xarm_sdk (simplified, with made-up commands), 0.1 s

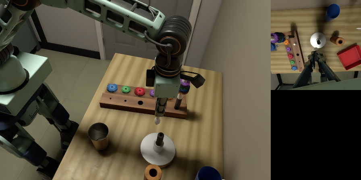R 633 -6 262, -1 1 -100, 26 -97 -1, 7. Base. Camera 663 -387 808, -18 61 -77, 96 30 1
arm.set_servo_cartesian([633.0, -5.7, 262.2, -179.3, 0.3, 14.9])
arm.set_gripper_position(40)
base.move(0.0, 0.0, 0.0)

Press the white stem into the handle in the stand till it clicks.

arm.set_servo_cartesian([651.9, -22.3, 252.4, -179.6, -0.2, 14.9])
arm.set_gripper_position(0)
base.move(-0.2, -0.1, 0.0)
